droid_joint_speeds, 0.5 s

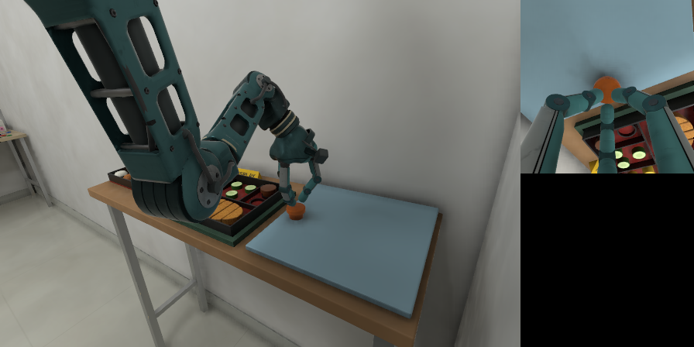R joints -16 6 108 -37 -96 -121, 435 32 60, 0 0 -100, -59 80 0, 13, tips 0 -15 152, 13 8 153, -13 7 152. Torso joints 778. Base. Camera -25 -260 345, 71 60 -38, 61 -78 -9

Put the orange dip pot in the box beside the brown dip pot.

[0.01, 0.05, -0.02, 0.01, -0.07, -0.06, 0.82, 0.000, -0.016, -0.001, 0.014, 0.008, -0.001, -0.016, 0.008, 0.000, 0.000, 0.000, 0.000, 0.000]
